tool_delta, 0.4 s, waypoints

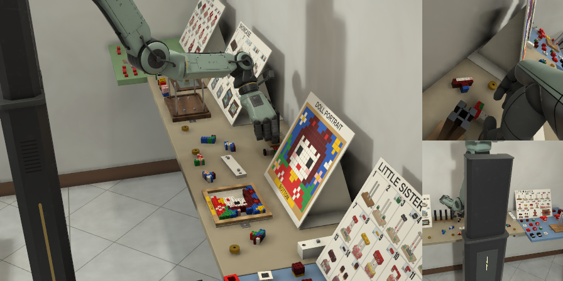R 145 892 1873, 13 99 2, 28 -2 -96, 20, tips 22 28 128, 23 84 130, 8 52 89, -13 48 79. Base. Camera 940, -2 43 90, 100 5 0

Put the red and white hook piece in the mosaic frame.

R498499509500500500501t500500500i500500500m500500500r500500500 B500500500
